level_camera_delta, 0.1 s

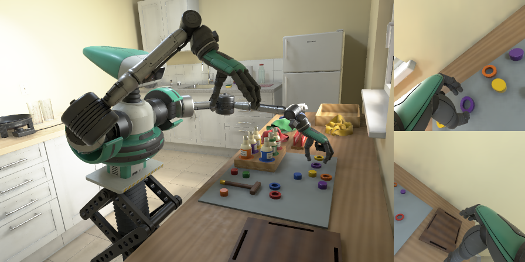R 85 129 694, -1 100 1, 88 1 -47, 96, tips 15 -12 123, 21 106 124, 4 106 125, -13 107 122, -28 104 102. L 471 465 1073, 0 100 -1, -88 0 47, 46, tips 15 -17 124, 23 -78 126, 6 -77 125, -10 -40 66, -22 -39 60. Base. Camera 509, -2 27 96, 100 8 0

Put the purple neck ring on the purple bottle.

R500500500 L499499500t500500500i500500500r500500500l500500500 B500500500
